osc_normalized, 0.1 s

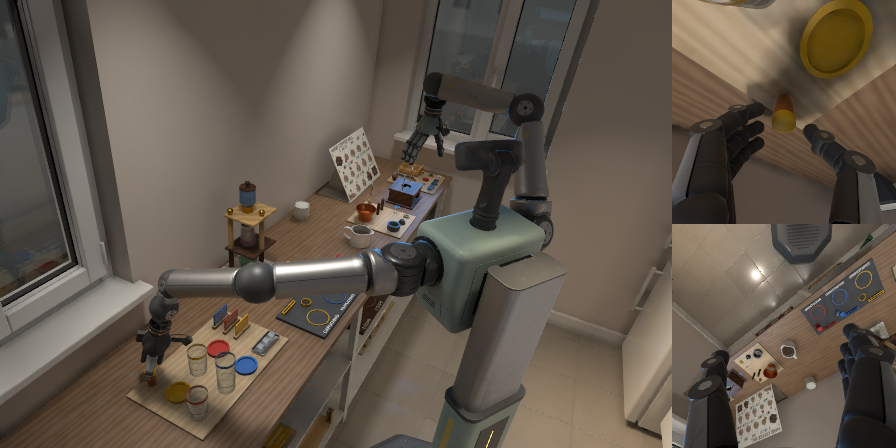R 525 -193 562, 0 0 -100, 0 100 0, 126, tips 0 -75 145, 23 74 147, 0 74 147, -23 74 147. L 420 803 78, 9 24 -97, -94 35 0, 45, tips 0 32 145, 23 -31 147, 0 -31 147, -23 -31 146. Base. Camera -645 906 1198, 72 -47 -52, -50 -86 9

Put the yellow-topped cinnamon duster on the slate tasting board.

[0.000, 0.000, 0.000, 0.000, 0.000, 0.000, -1.00, 0.000, 0.000, 0.000, 0.000, 0.000, 0.000, 0.000, 0.000, 0.000, 0.000, 0.000, 0.000, 0.001, -0.003, -0.025, -0.004, 0.001, 0.001, 0.27, 0.000, 0.000, 0.000, 0.000, 0.000, 0.000, 0.000, 0.000, 0.000, 0.000, 0.000, 0.000, 0.000, 0.000, 0.000]
